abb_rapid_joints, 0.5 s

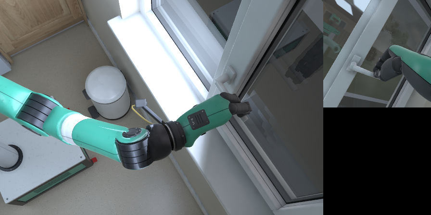R joints 57 78 51 54 -64 -37, 728 -630 1492, 71 -9 -70, 68 -16 71, 0, tips 21 49 153, 30 64 154, 6 63 154. Camera 443 -763 2262, 17 28 -95, 86 -51 0
MoveAbsJ [57.1,77.9,50.9,54.0,-63.7,-36.6], vmax, fine, tool0;
g_MoveTo 0.0;
Set_thumb [21.1,49.4,153.4];
Set_index [30.2,64.3,154.5];
Set_middle [6.3,63.3,153.7];

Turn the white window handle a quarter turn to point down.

MoveAbsJ [56.8,77.4,50.5,54.2,-62.8,-37.2], vmax, fine, tool0;
Set_thumb [22.1,55.4,151.4];
Set_index [29.2,58.3,153.5];
Set_middle [6.3,59.3,153.7];
